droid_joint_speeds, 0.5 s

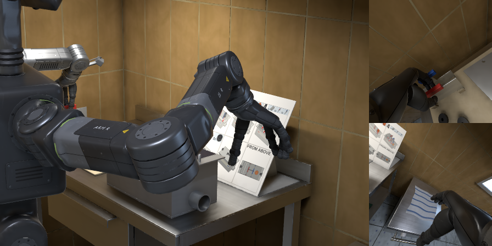R joints 123 77 -102 120 80 -76 44, 427 -332 275, 0 0 -100, 100 0 0, 96, tips 15 -12 123, 21 106 124, 4 106 125, -13 107 122, -28 104 102. L joints 93 85 -96 79 54 -90 96, 359 704 137, 0 0 -100, 19 -98 0, 20, tips 15 -29 125, 24 -63 126, 6 -65 125, -10 -41 65, -21 -39 59. Torso joints 322. Base. Camera -317 -1337 723, 47 83 -29, 87 -49 1

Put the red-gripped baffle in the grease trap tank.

[0.00, 0.00, 0.00, 0.00, 0.00, 0.00, 0.00, 0.00, 0.000, 0.000, 0.000, 0.000, 0.000, 0.000, 0.000, 0.000, 0.000, 0.000, 0.000, 0.000, 0.000, 0.000, 0.000, 0.00, 0.00, 0.00, 0.00, 0.00, 0.00, 0.00, 0.94, -0.002, -0.003, 0.000, 0.000, 0.008, -0.001, 0.000, 0.013, 0.000, 0.000, 0.000, 0.000, 0.000, 0.000, 0.000, 0.000, 0.000, 0.000, 0.000]
